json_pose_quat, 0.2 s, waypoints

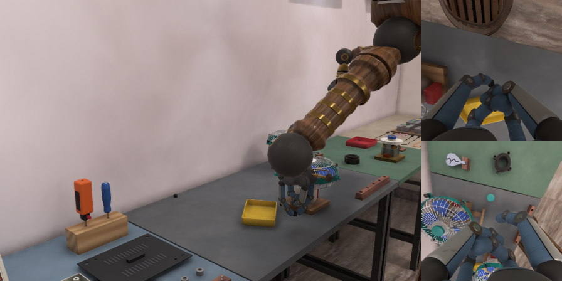R 580 -522 298, 1 0 -100, -84 54 -1, 0, tips 0 22 146, 25 0 179, 0 -24 106, -25 0 179. L 385 210 67, 1 0 -100, -84 55 -1, 0, tips 0 -20 148, 15 0 180, 0 23 110, -15 1 180. Base. Camera -298 1415 653, 65 -72 -24, -74 -67 0
{"right": {"position": [0.580, -0.522, 0.298], "rotation": [0.004, -0.481, 0.877, -0.001], "gripper": 0.000, "thumb": [0.000, 0.022, 0.146], "index": [0.025, 0.000, 0.179], "middle": [0.000, -0.024, 0.106], "ring": [-0.025, 0.000, 0.179]}, "left": {"position": [0.385, 0.210, 0.067], "rotation": [0.003, -0.476, 0.880, -0.003], "gripper": 0.000, "thumb": [0.000, -0.020, 0.148], "index": [0.015, 0.000, 0.180], "middle": [0.000, 0.023, 0.110], "ring": [-0.015, 0.001, 0.180]}, "base": [0.000, 0.000, 0.000]}

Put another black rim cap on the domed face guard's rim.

{"right": {"thumb": [0.000, 0.030, 0.132], "middle": [0.000, -0.025, 0.112]}, "left": {"position": [0.381, 0.197, 0.123], "rotation": [-0.001, -0.492, 0.871, -0.002], "thumb": [0.000, -0.031, 0.132], "index": [0.008, 0.000, 0.176], "middle": [0.000, 0.026, 0.113], "ring": [-0.007, 0.001, 0.175]}}
